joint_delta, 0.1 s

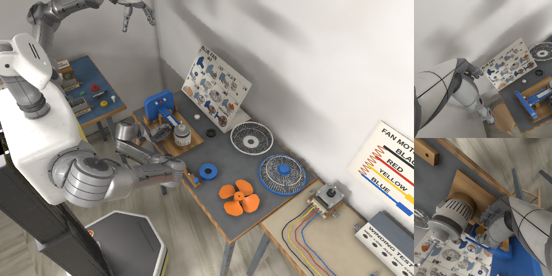R joints 48 -2 -100 86 -5 -94 -67, 503 171 872, 100 4 0, 0 3 -100, 28, tips 15 29 134, 25 74 135, 6 74 135, -11 73 132. L joints 45 87 -8 130 84 -93 53, 529 385 1314, 0 0 -100, -100 0 0, 104, tips 9 10 133, 25 -112 135, 7 -113 135, -11 -113 131. Torso joints 812. Base. Camera 122 -718 1959, 36 52 -77, 83 -56 1

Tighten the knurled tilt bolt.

R530425470404597380356489t500503500i500493500m500493500r500494500 L501499500500500500500500 B500500500
